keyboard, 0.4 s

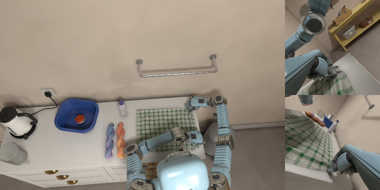R 323 1394 712, -5 100 2, -97 -6 24, 0, tips 18 75 126, 19 90 127, 7 69 67, -10 64 58, -22 62 51. L 337 1397 448, -4 100 -1, -99 -4 -11, 0, tips 20 -80 125, 18 -97 125, 6 -67 79, -9 -62 63, -21 -61 56. Camera 2232, -2 86 52, 100 2 0

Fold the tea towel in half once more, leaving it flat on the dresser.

L> a3 thumb 0 0 2 index 0 -1 2 middle 0 2 1 ring 1 1 2 little 0 0 1
